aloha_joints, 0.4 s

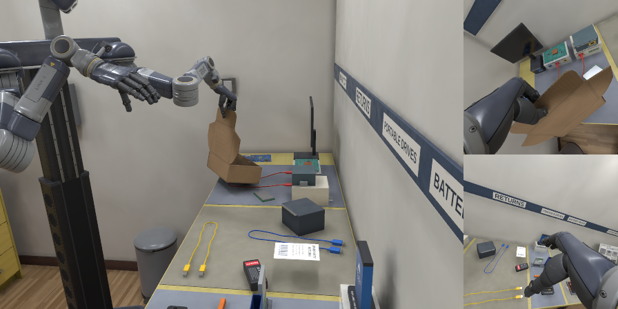R joints 19 67 -43 113 38 -94 53, 504 -14 503, 24 38 -89, 94 13 31, 96, tips 15 -12 123, 21 106 124, 4 106 125, -13 107 122, -28 104 102. L joints 15 79 80 103 -59 -84 -61, 268 590 332, -16 -8 -98, -56 -82 15, 0, tips 16 -38 124, 21 -52 126, 4 -51 124, -13 -48 122, -27 -49 109. Torso joints 805. Base. Camera 1359 -616 656, -63 71 -30, 76 65 -6
[0.264, 1.387, 1.394, 1.801, -1.034, -1.469, -1.071, 0.00, 0.016, -0.038, 0.124, 0.021, -0.052, 0.126, 0.004, -0.051, 0.124, -0.013, -0.048, 0.122, -0.027, -0.049, 0.109, 0.332, 1.164, -0.757, 1.970, 0.658, -1.642, 0.922, 1.00, 0.015, -0.012, 0.123, 0.021, 0.106, 0.124, 0.004, 0.106, 0.125, -0.013, 0.107, 0.122, -0.028, 0.104, 0.102, 0.805, 0.000, 0.000, 0.000]

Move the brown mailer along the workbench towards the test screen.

[0.537, 1.425, 1.395, 1.555, -0.958, -1.537, -1.315, 0.00, 0.017, -0.049, 0.121, 0.020, -0.043, 0.123, 0.004, -0.052, 0.124, -0.012, -0.045, 0.120, -0.027, -0.050, 0.109, 0.332, 1.165, -0.757, 1.969, 0.658, -1.643, 0.922, 1.00, 0.015, -0.012, 0.123, 0.021, 0.106, 0.124, 0.004, 0.106, 0.125, -0.013, 0.107, 0.122, -0.028, 0.104, 0.102, 0.805, 0.000, 0.000, 0.000]
